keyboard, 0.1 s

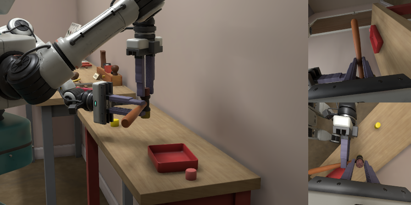R -28 281 1397, 0 100 0, 56 0 83, 37. L -42 319 1329, 85 0 -53, 0 100 0, 21. Base. Camera 442, 0 22 98, 100 0 0

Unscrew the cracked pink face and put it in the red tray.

R> x37 L> x21
